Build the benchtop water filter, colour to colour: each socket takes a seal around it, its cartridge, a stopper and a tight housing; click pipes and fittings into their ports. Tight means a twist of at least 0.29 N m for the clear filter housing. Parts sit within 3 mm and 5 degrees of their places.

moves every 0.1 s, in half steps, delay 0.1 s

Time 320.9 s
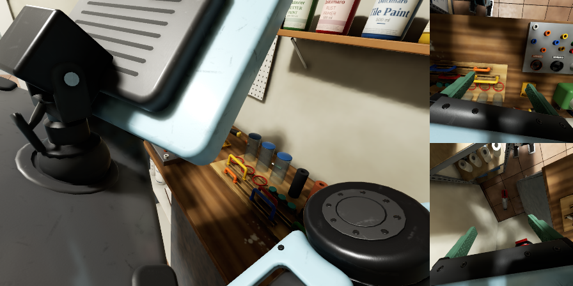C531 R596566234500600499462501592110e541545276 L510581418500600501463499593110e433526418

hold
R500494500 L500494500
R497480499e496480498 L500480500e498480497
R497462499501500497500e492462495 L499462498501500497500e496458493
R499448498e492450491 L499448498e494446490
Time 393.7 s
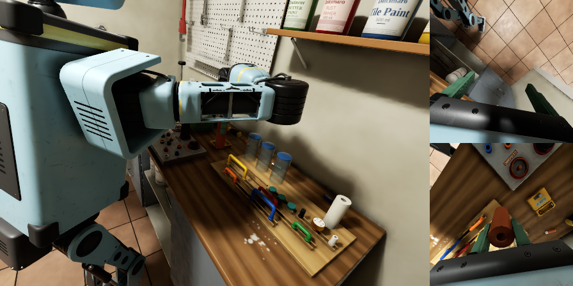C531 R513598437500600499497501600042e543536370 L329591477500600500410500543110e274568431

R406526567e466506600
R414524561e461506590
R437518543
R461510526
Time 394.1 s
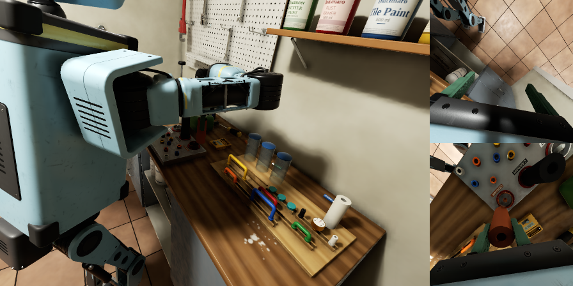C531 R492604452500600499497501600042e535538389 L328591477500600500410500543110e274568431

R483504513
hold
hold
hold
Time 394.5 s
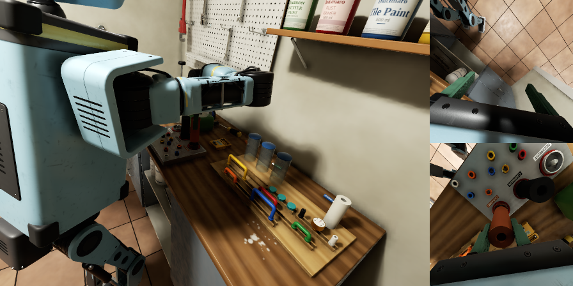C531 R490605454500600500497500600042e534538391 L329591477500600500410500543110e274568431

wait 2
R500504498
R498508499
R498510499
R500510500
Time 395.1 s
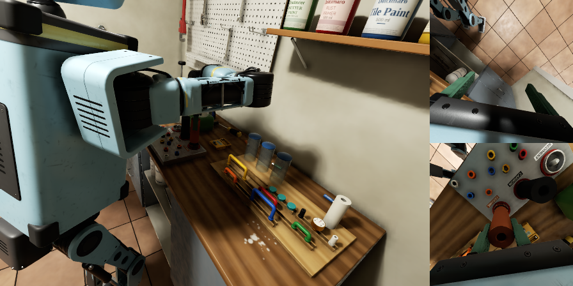C531 R490607454500600500497500600042e534539391 L329591477500600500410500543110e274568431

R500512500
R500512498
R500510498
R500510500
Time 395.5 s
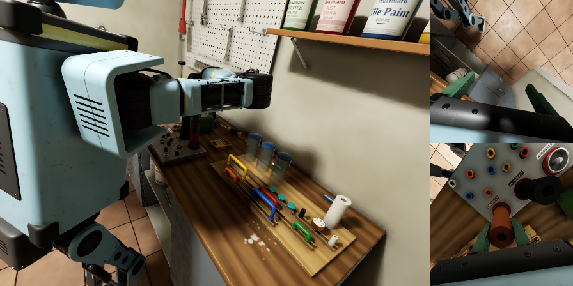C531 R490609453500600500497500600042e534540392 L329591477500600500410500543110e274568431

R500510502
R500510500
R500510500
R500510500
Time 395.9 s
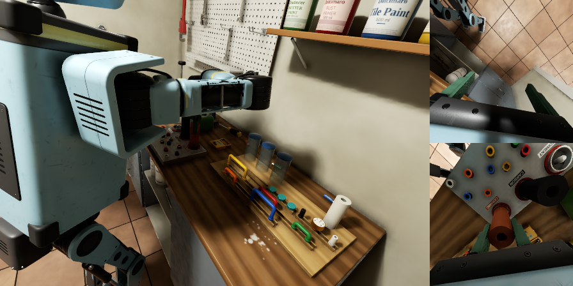C531 R490612454500600500497500600042e534542392 L329591477500600500410500543110e274568431

R500510500
R500510500
R500510500
R500510500
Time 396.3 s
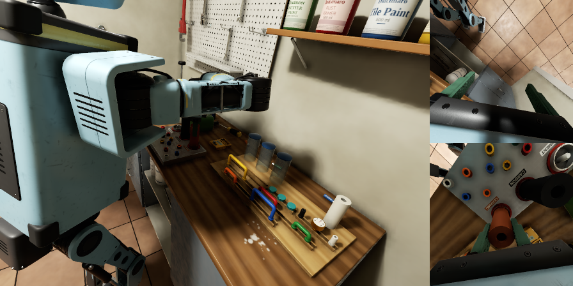C531 R490614454500600500497500600042e534543392 L329591476500600500410500543110e274568431

R500514500
R500500500
hold
hold
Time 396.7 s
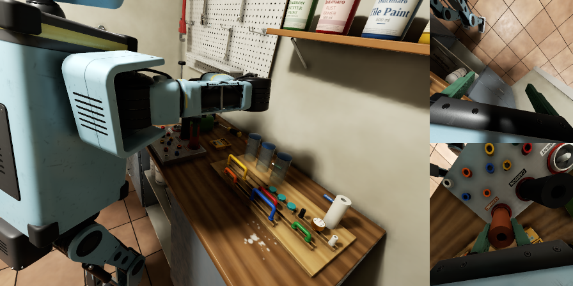C531 R490614454500600500497500600042e534543392 L329591477500600500410500543110e274568431

hold
hold
hold
R500500500500500500518
hold
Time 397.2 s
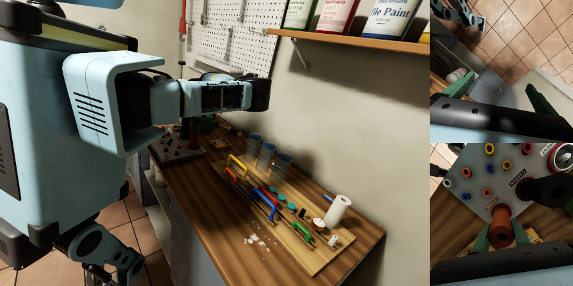C531 R490614454500600500497500600051e534543392 L329591477500600500410500543110e274568431

hold
hold
R500490500
R500474500
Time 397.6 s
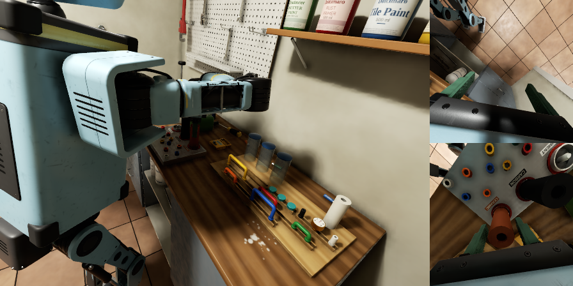C531 R490613454500600500497500600060e534542392 L329591477500600500410500543110e274568431

R502454500
R501440498
R507444494
R517464487
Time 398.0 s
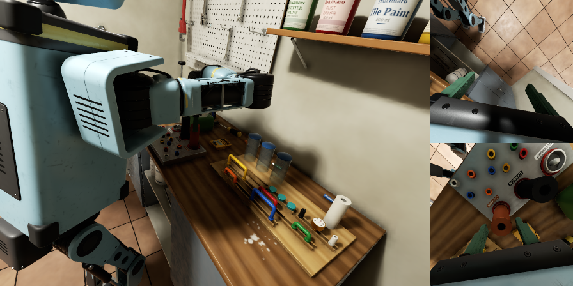C531 R490603453500600500497500600060e535537390 L329591477500600500410500543110e274568431

R533480475
R546488463
R565492448
R586498433e534498407
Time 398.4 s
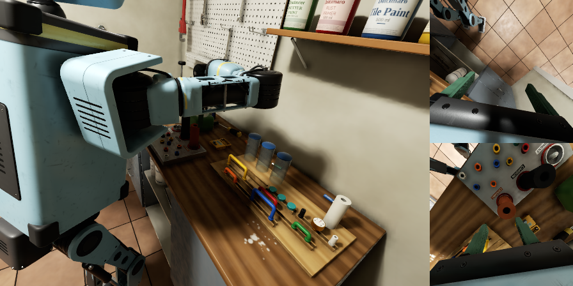C531 R501598445500600500497500600060e540537379 L329591477500600500410500543110e274568431

R596502424e530500393
R599504421e523508389
R602504422e514510393
R598506423
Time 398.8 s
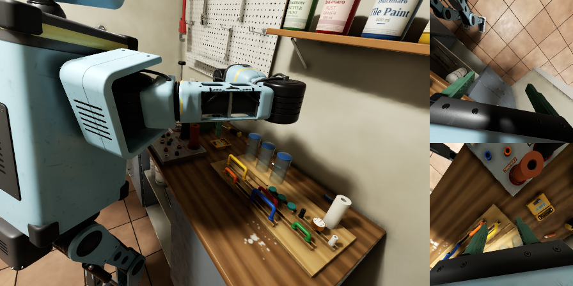C531 R520599430500600500497500600060e546538354 L329591476501600500410500543110e274568431

R598504423
R599504421
R599502421
R600502423
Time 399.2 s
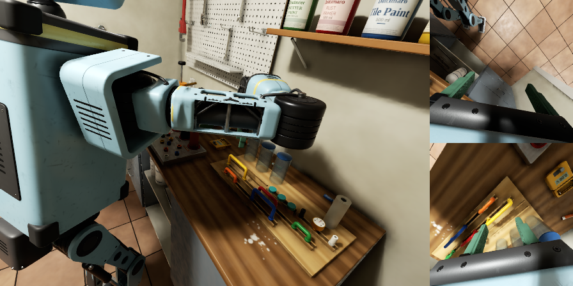C531 R542600413500600500497500600060e544541333 L329591476501600500410500543110e274568431

R600504423
R600504423
R600504423
R598504423
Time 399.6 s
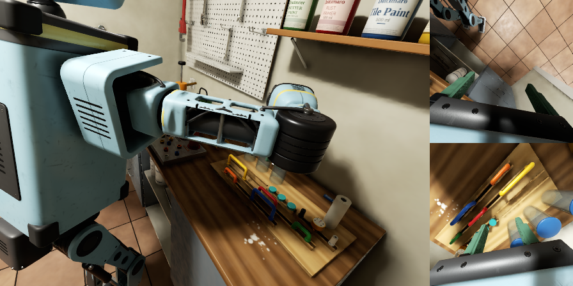C531 R567600394499600500497500600060e541542321 L329591476501600500410500543110e274568431

R600504423
R600502423
R598502423
R600504423
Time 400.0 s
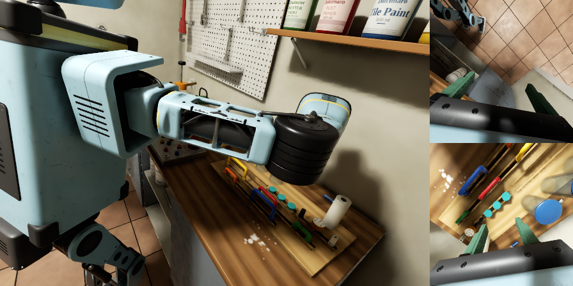C531 R587601378499600500497500600060e540543317 L329591476500600500410500543110e274568431

R599504425
R593504429
R578502441
R554502461
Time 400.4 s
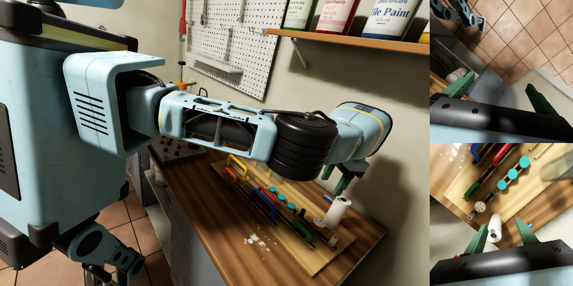C531 R607602362499600500497500600060e542543323 L329591476500600500410500543110e274568431

R528502480
R511500495
hold
hold
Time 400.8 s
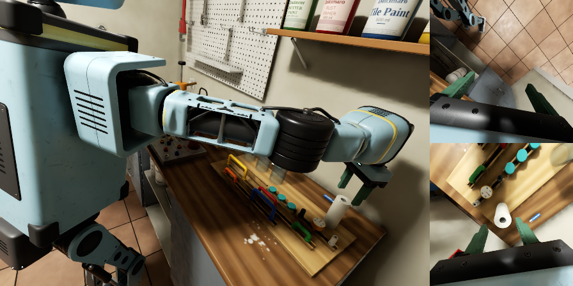C531 R613602358499600500497500600060e543543326 L329591476500600500410500543110e274568431

hold
hold
R500516502
R500532502
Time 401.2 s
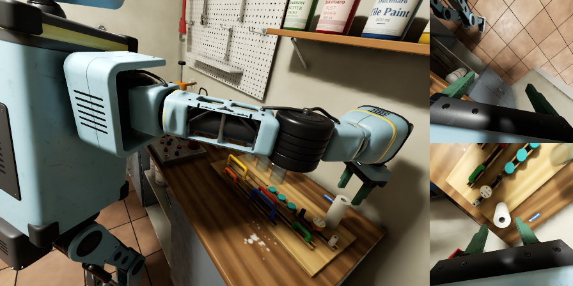C531 R613603358500600500497500600060e543543326 L329591476500600500410500543110e274568431

R500552502
R502564501500500498500
R502556500
R500538500
